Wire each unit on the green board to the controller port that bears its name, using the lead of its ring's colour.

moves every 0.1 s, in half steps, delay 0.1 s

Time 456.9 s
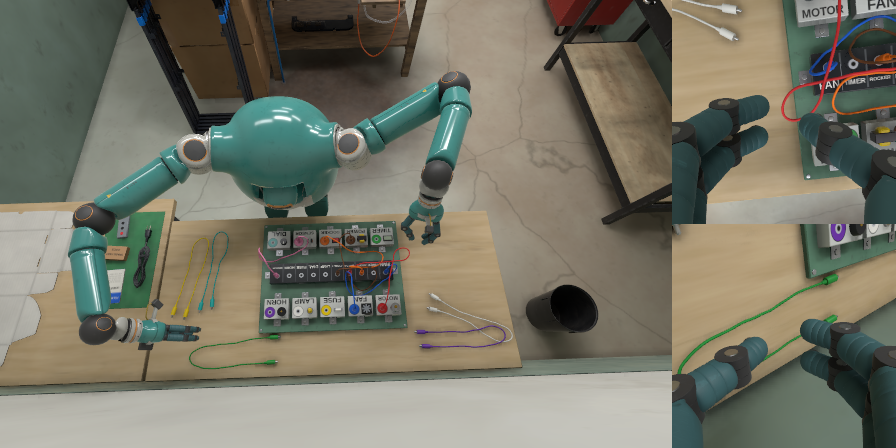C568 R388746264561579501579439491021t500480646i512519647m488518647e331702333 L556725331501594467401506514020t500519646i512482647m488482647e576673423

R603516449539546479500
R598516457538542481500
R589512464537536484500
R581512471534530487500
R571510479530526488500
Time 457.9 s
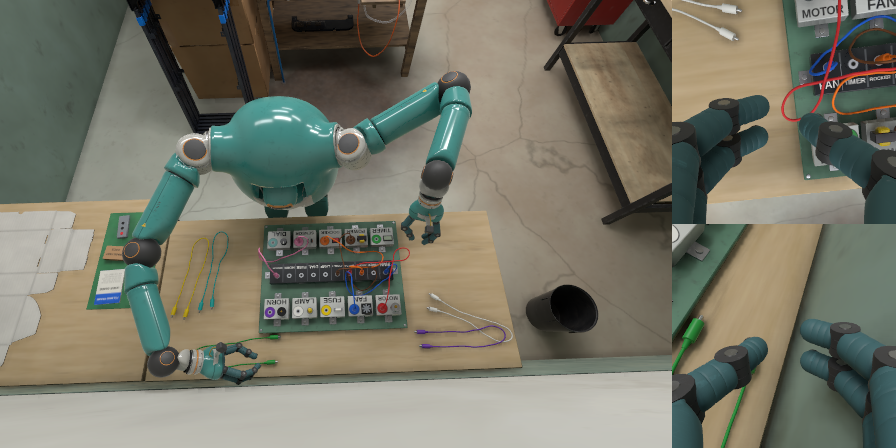C568 R434753245581558498530455416021t500480646i512519647m488518647e360714315 L556725331501594467401506514020t500519646i512482647m488482647e576673423

hold
R498496501
R500480500
R500460500
R500450500
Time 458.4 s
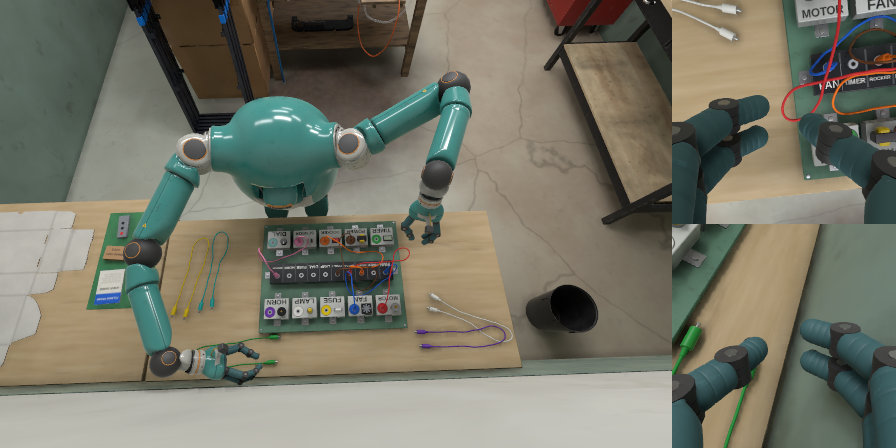C568 R435751245581558498529456415021t500480646i512519647m488518647e360714315 L556725331501594467401506514020t500519646i512482647m488482647e576673423

R500454500
R500472500
hold
hold
hold
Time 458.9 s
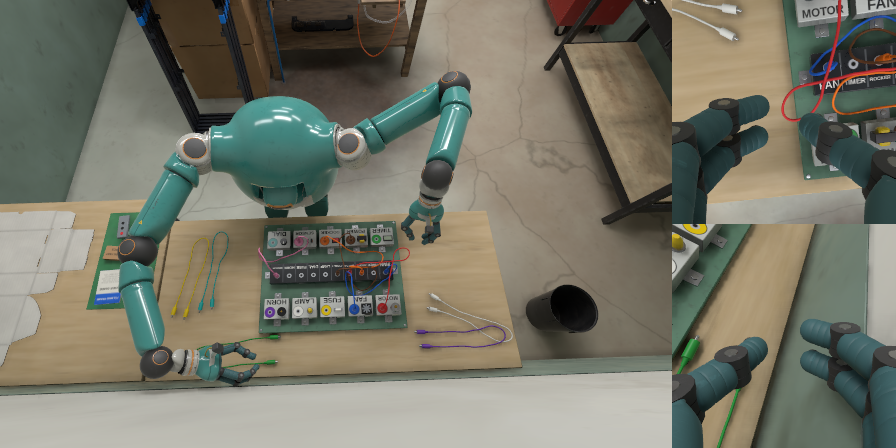C568 R435742245581558498529456415021t500480646i512519647m488518647e360709315 L556725331501594467401506514020t500519646i512482647m488482647e576673423

R509520503500506500500
R519542506500510500500
R519564506500510500500
R512576504500508500500e494534506
R508584504e504538505
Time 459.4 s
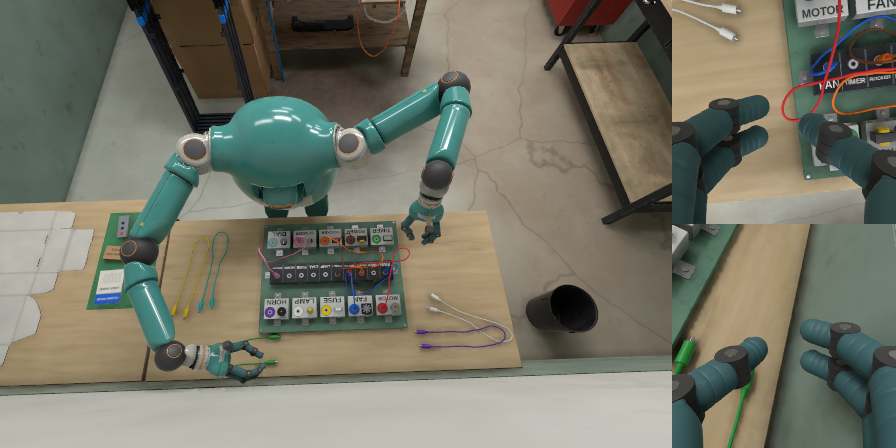C568 R439752246581558493524456413021t500480646i512519647m488518647e358714316 L556725331501594467401506514020t500519646i512482647m488482647e576673423

R503586501e511544503
R500574500e514540504
R500556500e510530505
R500526500
hold
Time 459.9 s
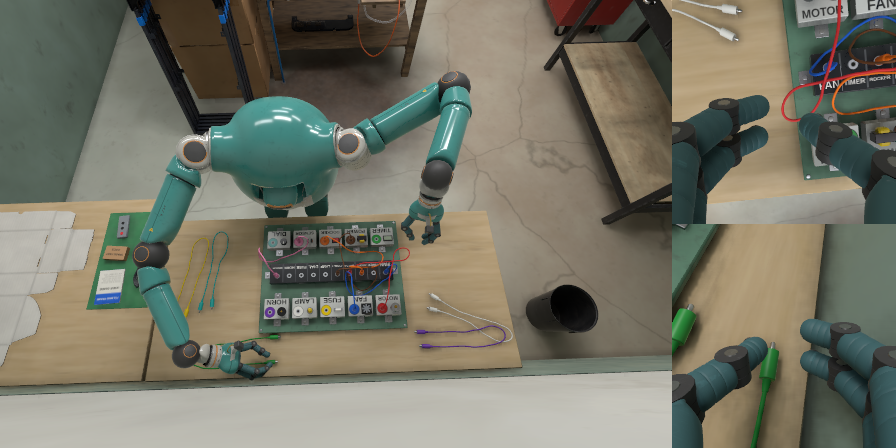C568 R439771246581558492523456413021t500480646i512519647m488518647e360724317 L556725331501594467401506514020t500519646i512482647m488482647e576673423

hold
R500500500
R499504498
R496520495498494501500
R493534492500488500500
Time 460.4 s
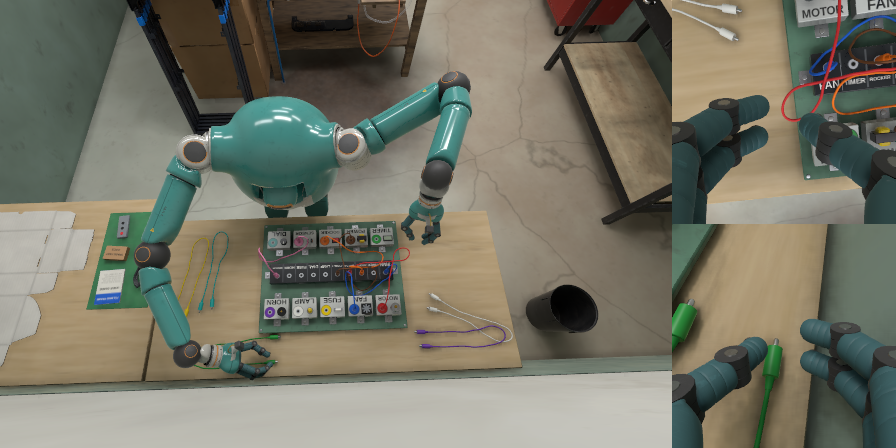C568 R439772245581558492524456413021t500480646i512519647m488518647e361725317 L556724331501594467401506514020t500519646i512482647m488482647e576674423

R494538494500490500500
R499534498500494500500
R500528500
R498528501
R499526498t500502501i500494500m500495500
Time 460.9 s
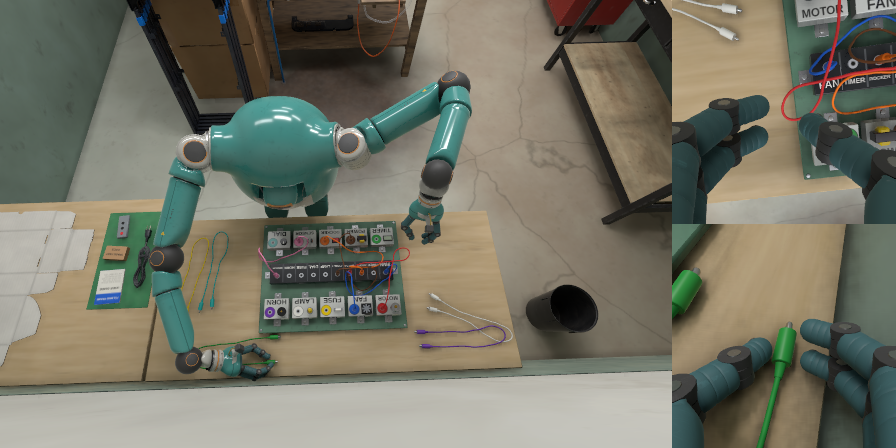C568 R438779245582557498529456415017t500484644i512519647m488518647e369729315 L556724332501594467401506514020t500519646i512482647m488482647e576673423

R499524496t500501502
Ri500494500m500495500
Rt500494503i500494500m500499500
Ri500494500
Ri500494500
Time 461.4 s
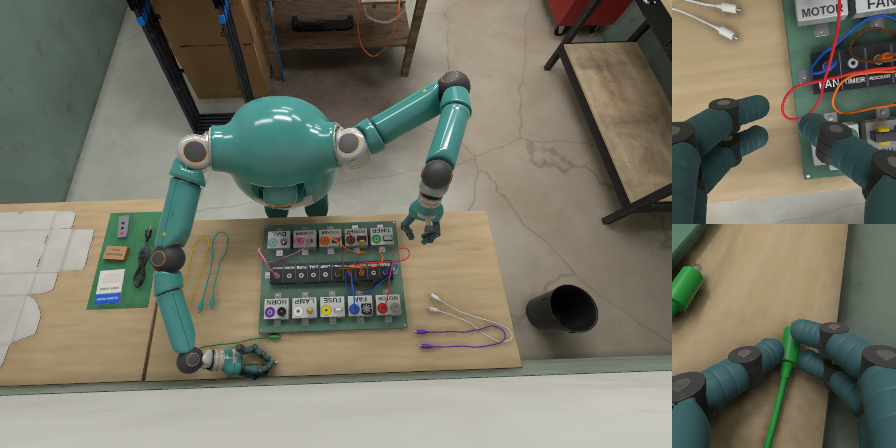C568 R438780245582557498529456415006t500491643i512512647m488516647e370730315 L556725332501594467401506514020t500519646i512482647m488482647e576673423

Ri500494499m500499499
Rt500502500i500494497m500492497
Rt500510496i500489494m500486494
Rt500516492i500485492m500481492
R497502497i500488494m500480492
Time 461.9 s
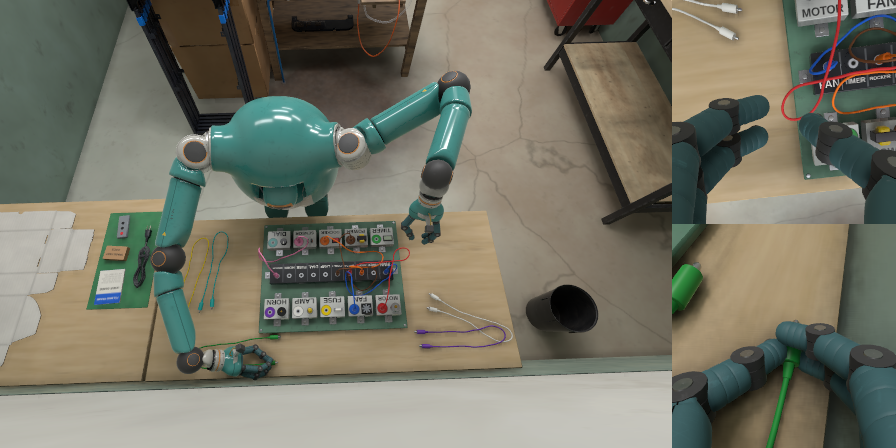C568 R438781245582557498529456415000t500493642i512503645m488516647e370730315 L556725332501594467401506514020t500519646i512482647m488482647e576674423

R497480499m500480492
R497458499t500513494m500479492
R499444498t500508497i500495498m500484494
R498458501t500503500i500499500m500489496e487472498
Rt500502499i500500499
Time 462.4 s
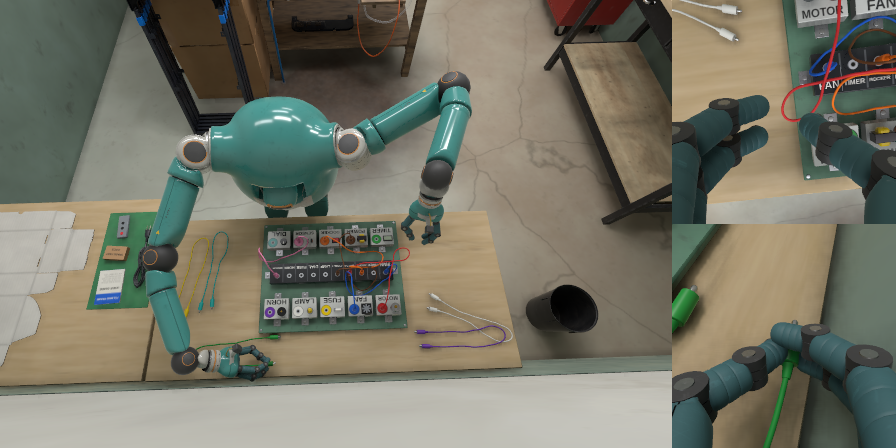C568 R438772245581558498529456415000t500493642i512500644m488515647e366727315 L556724331501594467401506514020t500519646i512482647m488482647e576674423

R500498500t500504498i500499499m500490496
Rt500506498i500498499m500489496
hold
R499488504
R500470513
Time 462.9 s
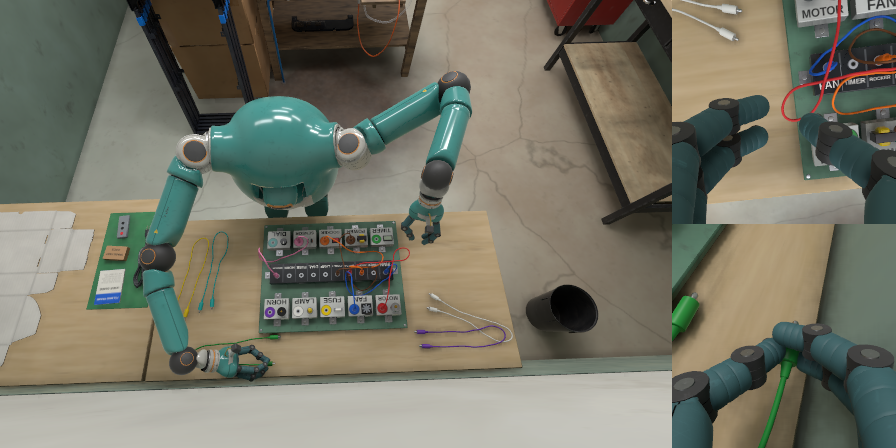C568 R438771245581558498529456415000t500492643i512501644m488515647e365724315 L556724331501594467401506514020t500519646i512482647m488482647e576673423

R499444521499500498500
R497420530497502497500
R497398537495506491500e430452523
R496380539491508486500e426448531
R495368535490510482500e433450535
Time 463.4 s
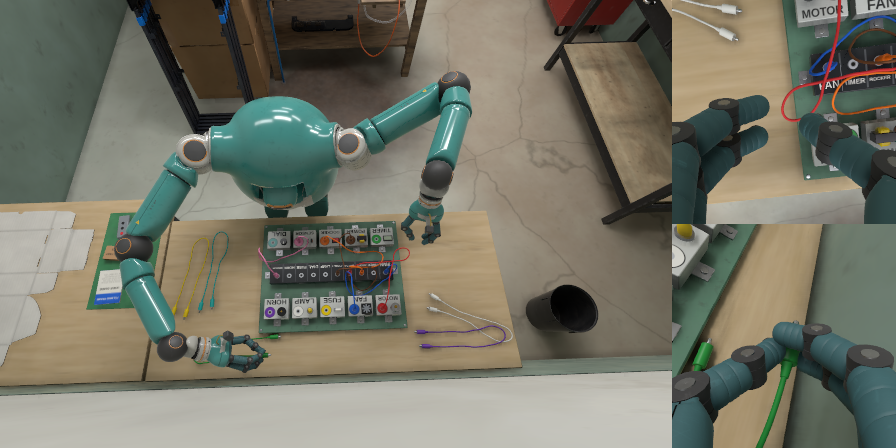C568 R437750252584555493524452416000t500492643i512501644m488515647e352716319 L556725331501594467401506514020t500519646i512482647m488482647e576673423

R497360528489510480500e447452532
R498360520489510480500e461454528
R498362513489510480500e470456525
R497360511487512481500t500506497m500489497e477454520
R497360509487512481500e483452518
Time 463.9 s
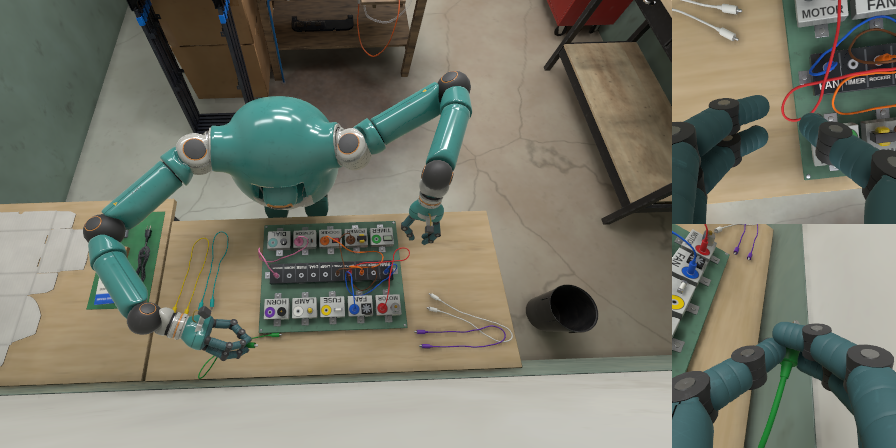C568 R437715258590540480508442419000t500492643i512501644m488515647e338702327 L556724331501594467401506514020t500519646i512482647m488482647e576673423

R497362509489512480500
R497358511487512481500
R497362511488512483500
R499362511488510483500e503450509
R499368511488510483500e504450511
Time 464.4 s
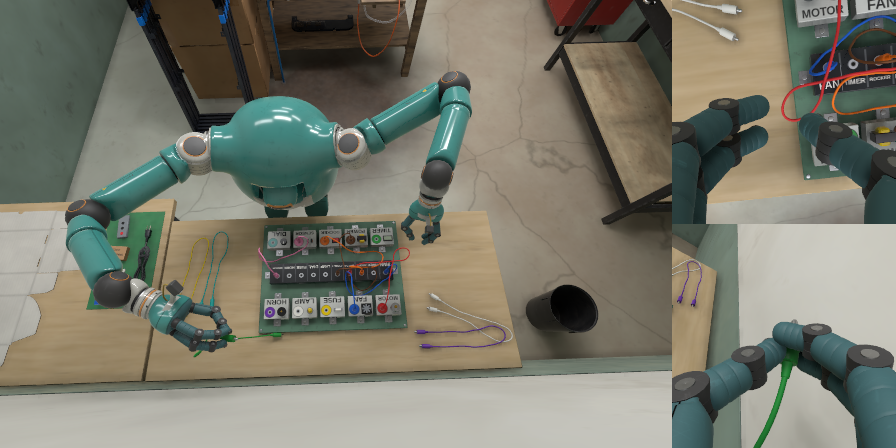C568 R436672261592519465486432428000t500493643i512501644m488515648e335690331 L556725331501594467401506514020t500519646i512482647m488482647e576673423

R499380511491512484500e507456508
R501384508491510484500e509456508
R499392504491510486500
R501392502492508490500
R502390499496504493500
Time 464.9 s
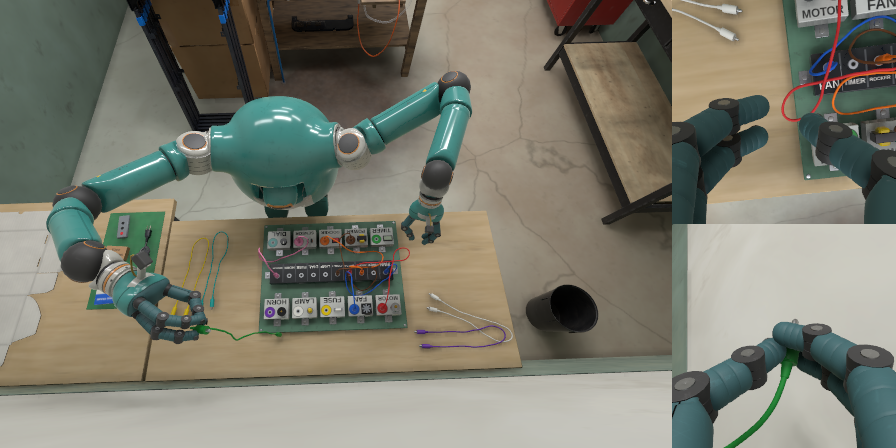C568 R436638263589502455470429436000t500493643i512501644m488515648e337677334 L556724331501594467401506514020t500519646i512482647m488482647e576673423

R502388499
R500388500e553440493
R501392502500502500500t500507497i500496498m500488495
R501394502t500510496i500494498m500486495
R500412500t500512494i500493496m500484493
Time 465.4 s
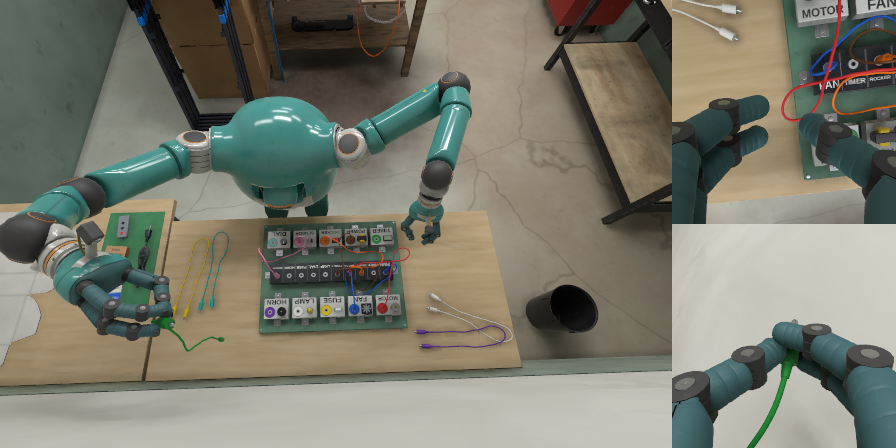C568 R436608263589500455468429437000t500493643i512501644m488515648e350662332 L556725331501594467401506514020t500519646i512482647m488482647e576673423

R499432498t500514493i500492496m500483493
R499456498t500515492i500490495m500481492
Rt500510495i500495497m500485494
R500498500t500505498i500499500m500489496
hold
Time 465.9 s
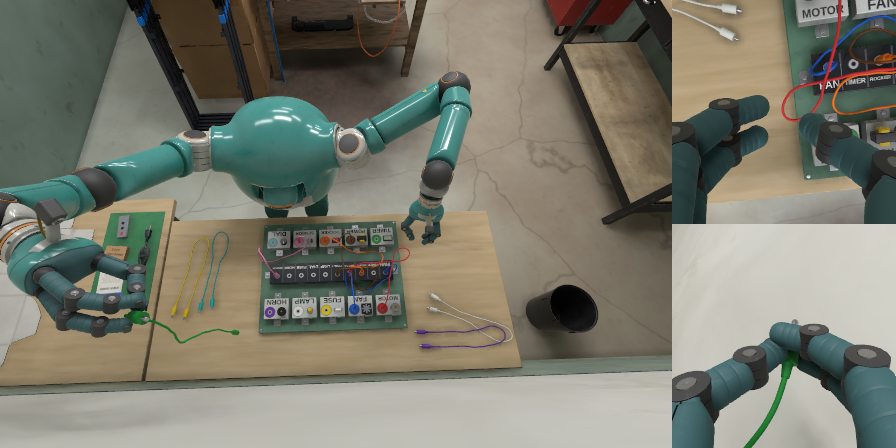C568 R436595264589500455468429437000t500493643i512500644m488515648e363653332 L556725331501594467401506514020t500519646i512482647m488482647e576673423

Ri500498499
Rt500507497m500488496
hold
hold
hold
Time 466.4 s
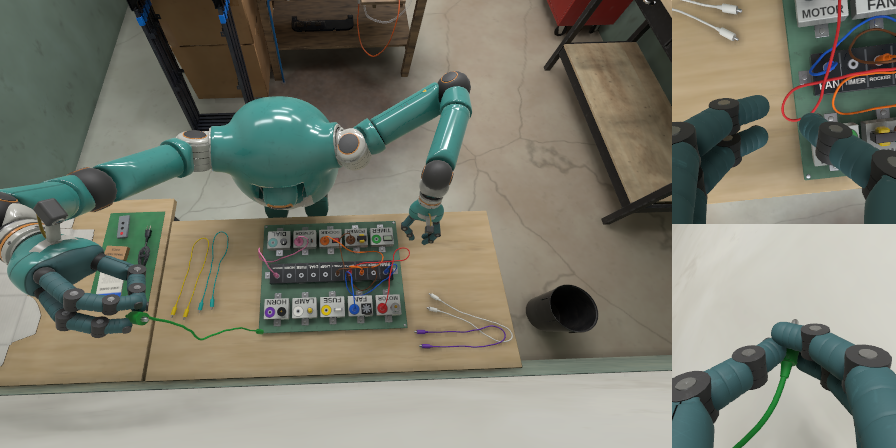C568 R436595263589500454468429437000t500493644i512500644m488515648e363653332 L556725331501594467401506514020t500519646i512482647m488482647e576674423

hold
hold
hold
hold
hold
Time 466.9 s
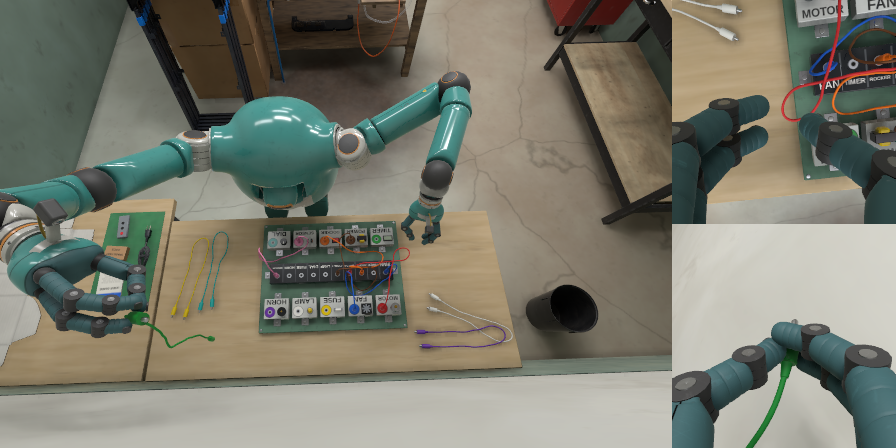C568 R436595263589500454468429437000t500493644i512500644m488515648e363653332 L556725331501594467401506514020t500519646i512482647m488482647e576674423

hold
hold
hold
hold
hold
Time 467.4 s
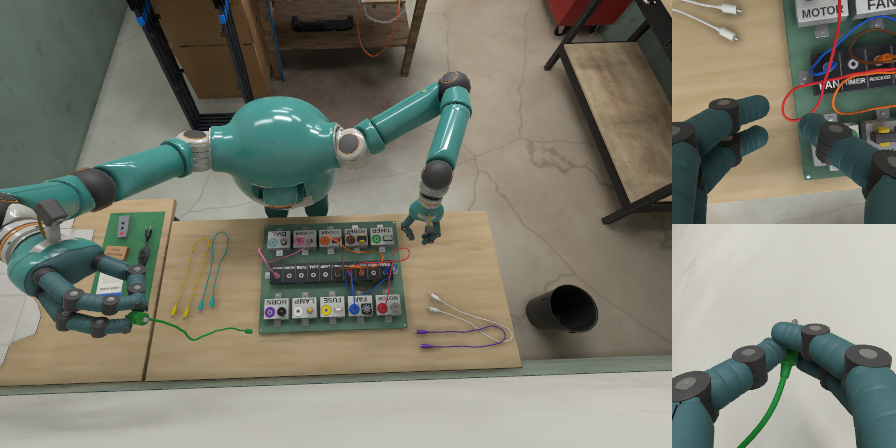C568 R436595263589500454468429437000t500493644i512500644m488515648e363653332 L556725331501594467401506514020t500519646i512482647m488482647e576674423

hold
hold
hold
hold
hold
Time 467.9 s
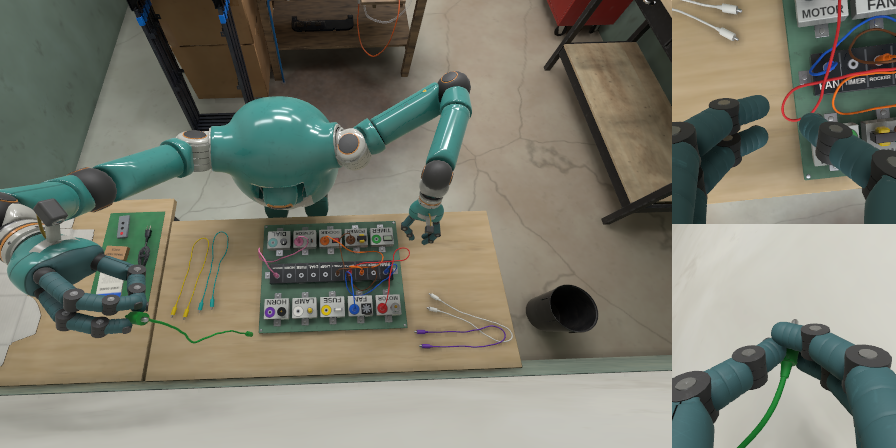C568 R436595263589500454468429437000t500493644i512500644m488515648e363653332 L556725331501594467401506514020t500519646i512482647m488482647e576674423

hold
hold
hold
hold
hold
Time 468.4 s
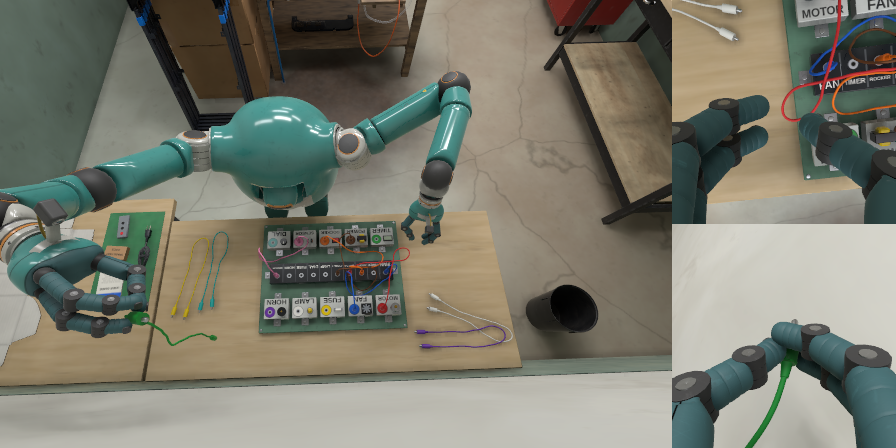C568 R436595263589500454468429437000t500493644i512500644m488515648e363653332 L556725331501594467401506514020t500519646i512482647m488482647e576674423

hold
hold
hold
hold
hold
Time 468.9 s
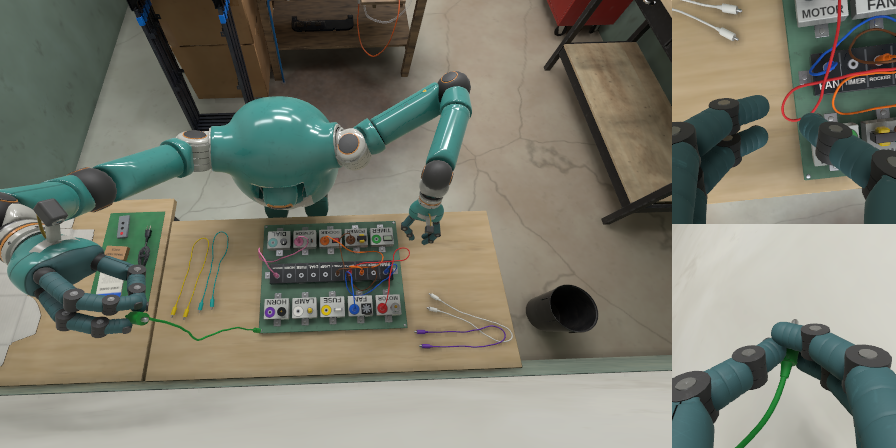C568 R436595263589500454468429437000t500493644i512500644m488515648e363653332 L556725331501594467401506514020t500519646i512482647m488482647e576674423

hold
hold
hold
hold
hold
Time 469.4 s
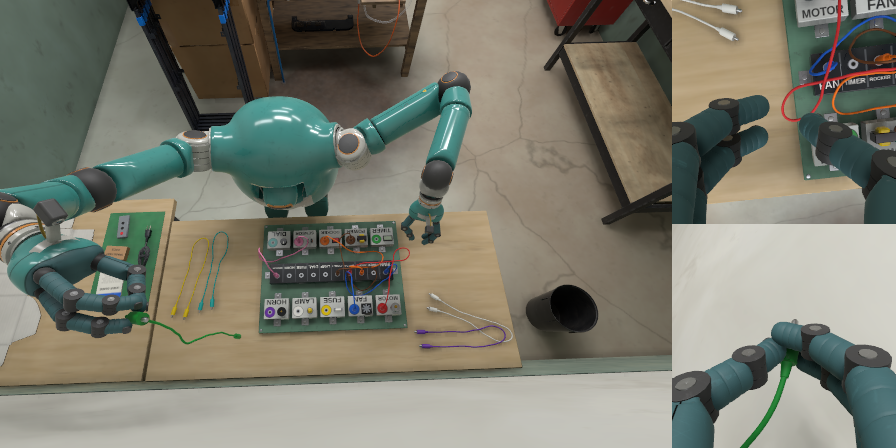C568 R436595263589500454468429437000t500493644i512500644m488515648e363653332 L556725331501594467401506514020t500519646i512482647m488482647e576674423

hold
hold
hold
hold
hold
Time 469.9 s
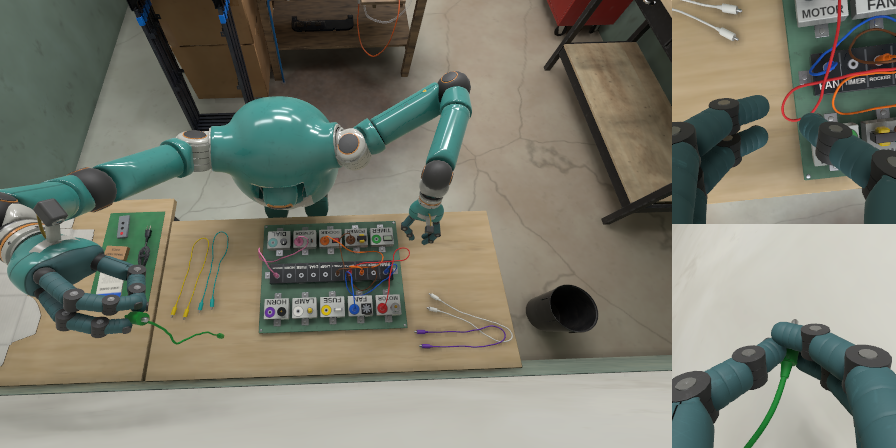C568 R436595263589500454468429437000t500493644i512500644m488515648e363653332 L556725331501594467401506514020t500519646i512482647m488482647e576674423

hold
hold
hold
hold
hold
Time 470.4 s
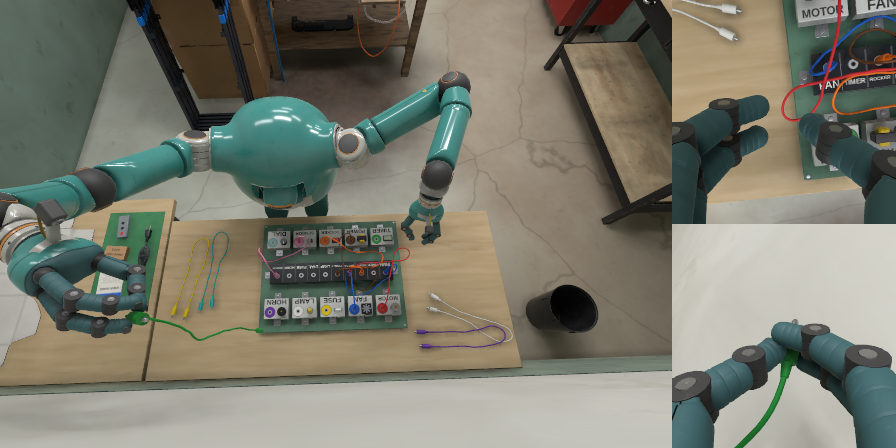C568 R436595263589500454468429437000t500493644i512500644m488515648e363653332 L556725331501594467401506514020t500519646i512482647m488482647e576674423

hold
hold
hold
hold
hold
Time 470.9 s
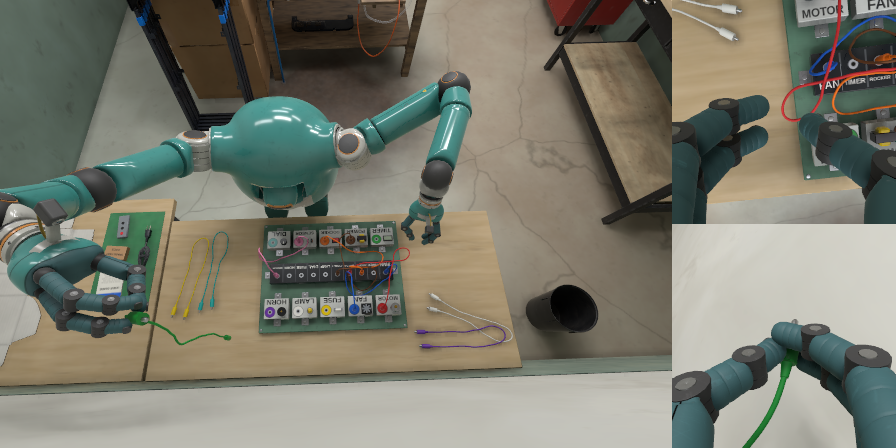C568 R436595263589500454468429437000t500493644i512500644m488515648e363653332 L556725331501594467401506514020t500519646i512482647m488482647e576674423

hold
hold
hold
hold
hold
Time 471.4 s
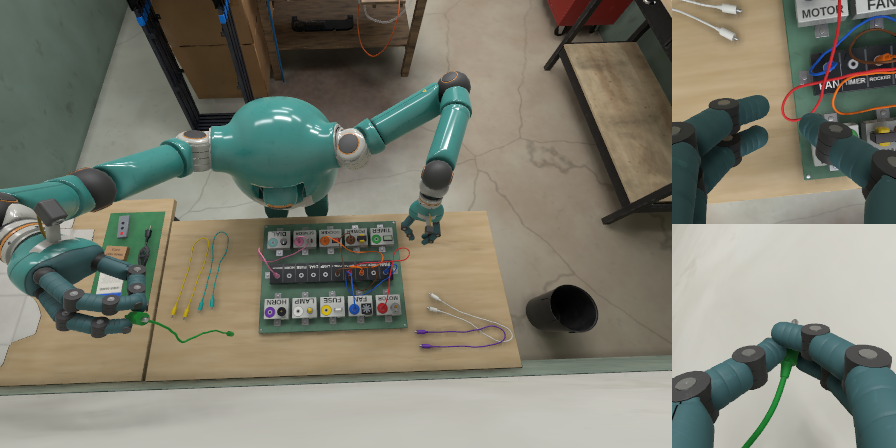C568 R436595263589500454468429437000t500493644i512500644m488515648e363653332 L556725331501594467401506514020t500519646i512482647m488482647e576674423

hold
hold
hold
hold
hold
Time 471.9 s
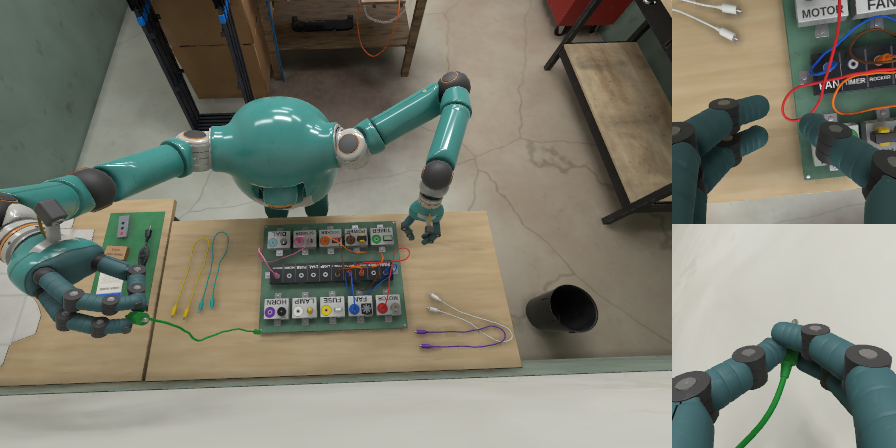C568 R436595263589500454468429437000t500493644i512500644m488515648e363653332 L556725331501594467401506514020t500519646i512482647m488482647e576674423

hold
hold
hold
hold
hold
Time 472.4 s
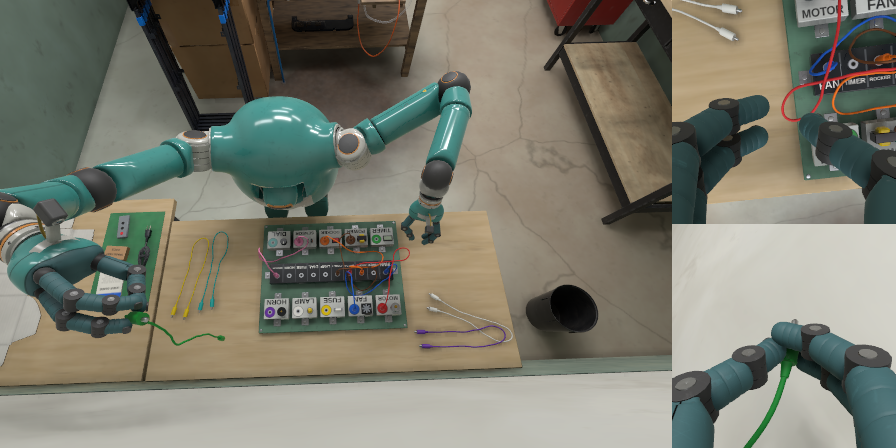C568 R436595263589500454468429437000t500493644i512500644m488515648e363653332 L556725331501594467401506514020t500519646i512482647m488482647e576674423

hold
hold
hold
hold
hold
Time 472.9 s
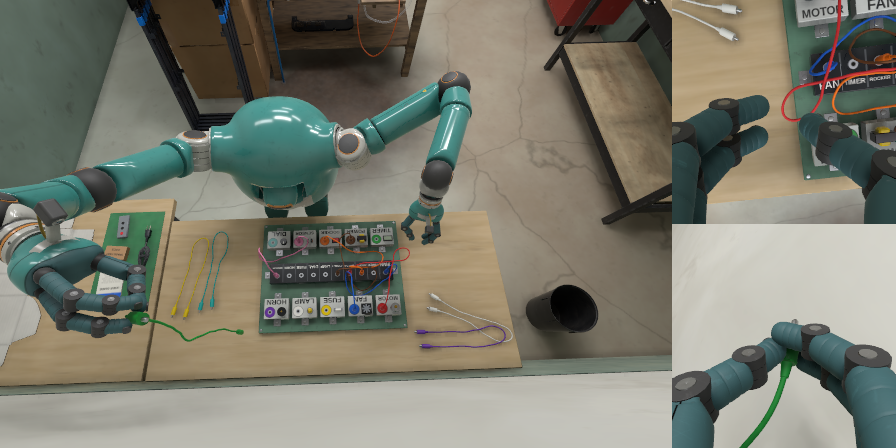C568 R436595263589500454468429437000t500493644i512500644m488515648e363653332 L556725331501594467401506514020t500519646i512482647m488482647e576674423

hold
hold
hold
Rt500508496m500489496
hold
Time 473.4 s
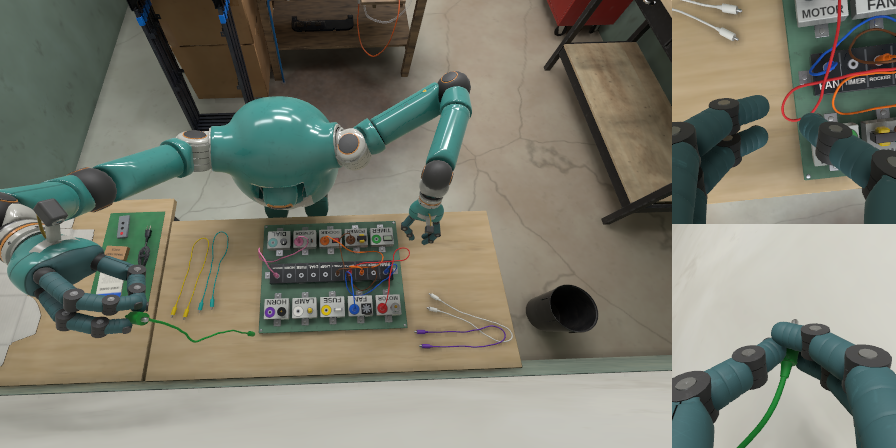C568 R436595263589500454468429437000t500493644i512500644m488515648e363653332 L556725331501594467401506514020t500519646i512482647m488482647e576674423

hold
hold
hold
hold
hold
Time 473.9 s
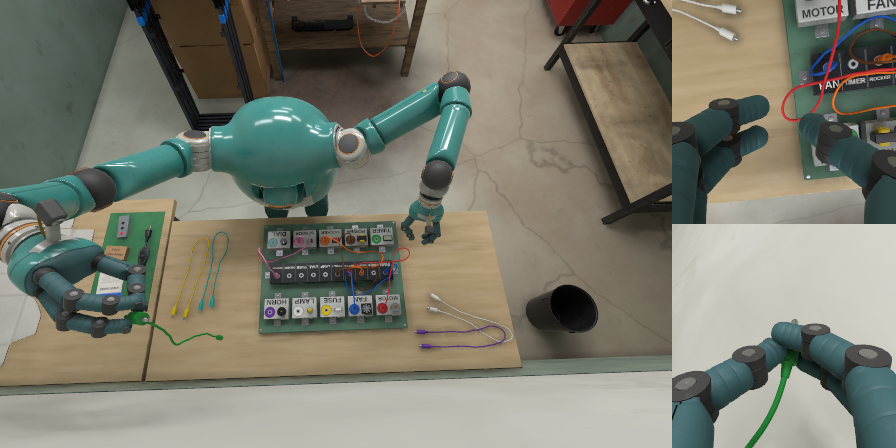C568 R436595263589500454468429437000t500493643i512500644m488515648e363653332 L556725331501594467401506514020t500519646i512482647m488482647e576674423

hold
hold
hold
hold
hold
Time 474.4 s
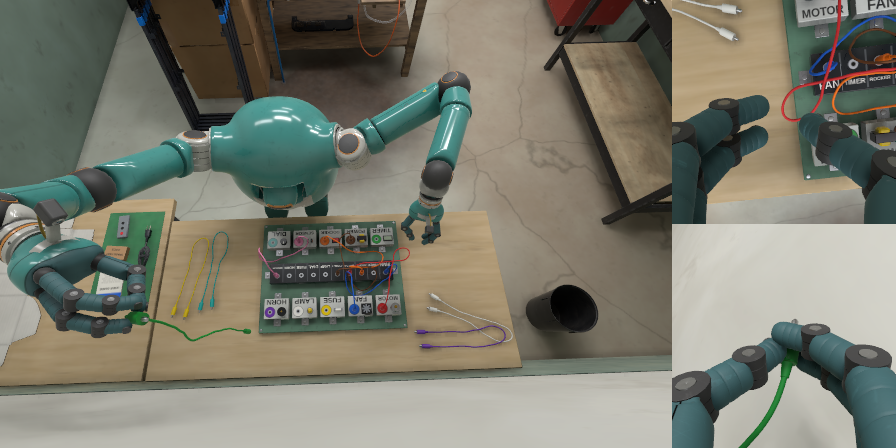C568 R436595263589500454468429437000t500493643i512500644m488515648e363653332 L556725331501594467401506514020t500519646i512482647m488482647e576674423

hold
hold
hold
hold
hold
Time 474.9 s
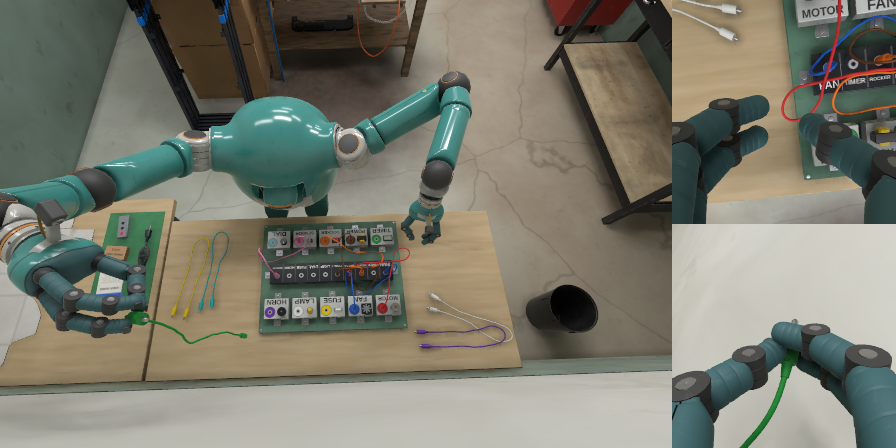C568 R436595263589500454468429437000t500493643i512500644m488515648e363653332 L556725331501594467401506514020t500519646i512482647m488482647e576674423

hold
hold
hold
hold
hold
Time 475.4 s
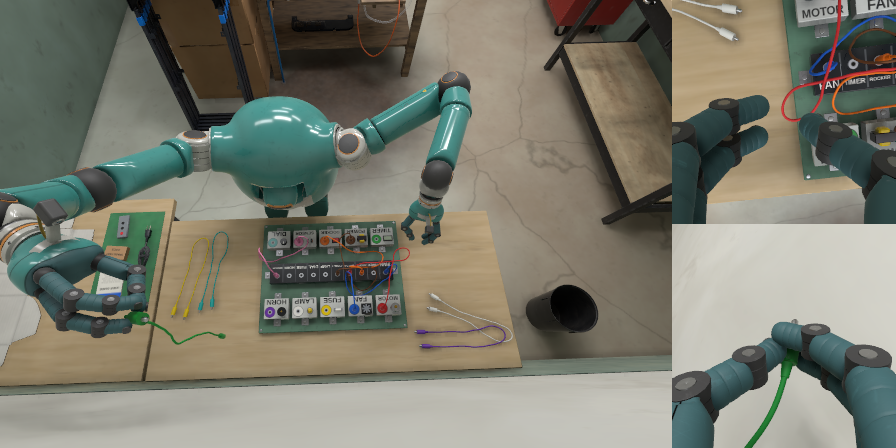C568 R436595263589500454468429437000t500493643i512500644m488515648e363653332 L556725331501594467401506514020t500519646i512482647m488482647e576674423

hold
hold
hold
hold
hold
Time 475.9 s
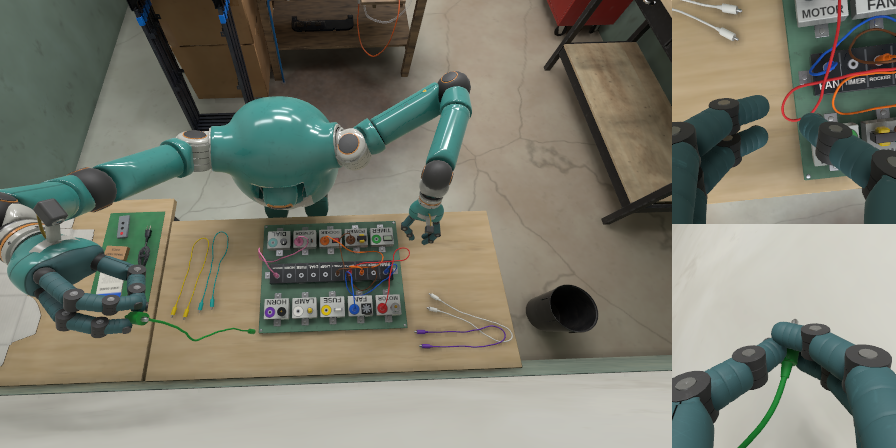C568 R436595263589500454468429437000t500493643i512500644m488515648e363653332 L556725331501594467401506514020t500519646i512482647m488482647e576674423

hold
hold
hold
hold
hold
